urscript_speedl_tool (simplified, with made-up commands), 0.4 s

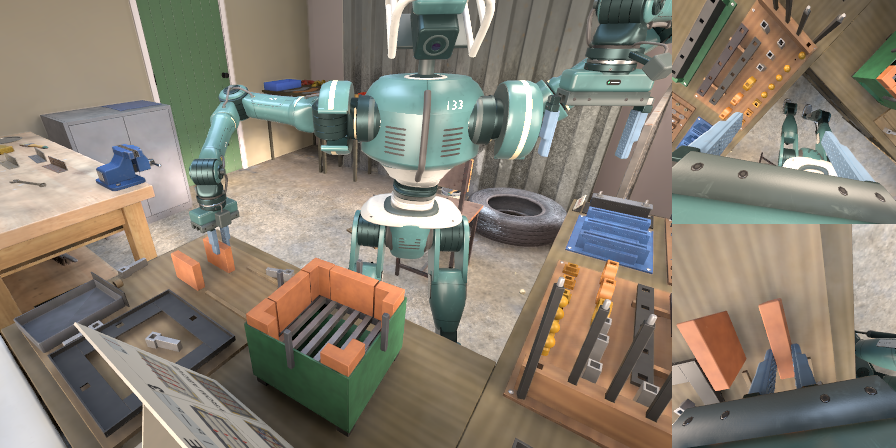R -311 495 800, -1 100 1, 62 0 78, 21. L 407 179 580, 0 100 0, -99 0 14, 110. Base. Camera 574, -1 48 88, 100 2 0

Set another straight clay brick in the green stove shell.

right: speedl(in_tool([0.002, 0.001, -0.065, 0.00, 0.00, 0.00]), a=5)
right: rq_move(254)
left: speedl(in_tool([0.000, 0.000, 0.000, 0.00, 0.00, 0.00]), a=5)
left: rq_move(0)
set_base([0.000, 0.000, 0.000])
